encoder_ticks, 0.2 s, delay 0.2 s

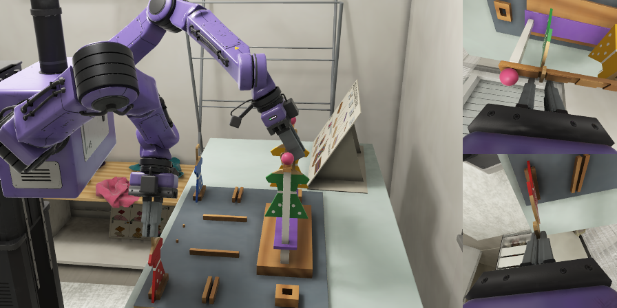R joints 131 30 48 140 75 101 -25, 291 -204 176, -4 -50 -86, 100 -8 0, 5. L joints 135 -5 46 78 -43 -58 77, 605 -50 300, 50 -5 -87, 9 100 0, 22. Torso joints 734. Base. Camera 521 -1157 740, -5 93 -37, 100 5 -1
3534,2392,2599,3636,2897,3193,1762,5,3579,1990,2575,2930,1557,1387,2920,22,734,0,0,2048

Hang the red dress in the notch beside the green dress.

3534,2390,2603,3634,2900,3195,1760,0,3659,2151,2634,3096,1576,1337,2796,22,734,0,0,2048
